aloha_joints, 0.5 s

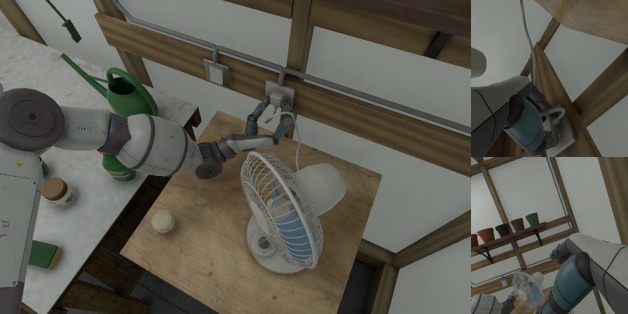R joints 23 132 25 134 68 14 115, 509 -19 508, -10 86 -49, 89 30 33, 119, tips 21 -14 152, 30 130 154, 6 130 155. L joints -10 109 -7 96 -65 -69 69, 735 732 207, 65 64 42, -69 72 -3, 29, tips 20 -32 153, 29 -80 155, 5 -82 155. Torso joints 417. Camera 497 219 895, 10 49 -86, 95 -29 -5
[-0.174, 1.911, -0.128, 1.679, -1.130, -1.202, 1.210, 0.24, 0.020, -0.032, 0.153, 0.029, -0.080, 0.155, 0.005, -0.082, 0.155, 0.399, 2.304, 0.439, 2.344, 1.182, 0.248, 2.016, 1.00, 0.021, -0.014, 0.152, 0.030, 0.130, 0.154, 0.006, 0.130, 0.155, 0.417]

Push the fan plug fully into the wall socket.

[-0.139, 1.921, -0.163, 1.693, -1.118, -1.203, 1.207, 0.12, 0.028, -0.083, 0.131, 0.029, -0.043, 0.139, 0.007, -0.063, 0.147, 0.398, 2.306, 0.440, 2.344, 1.183, 0.248, 2.016, 1.00, 0.021, -0.014, 0.152, 0.030, 0.130, 0.154, 0.006, 0.130, 0.155, 0.417]
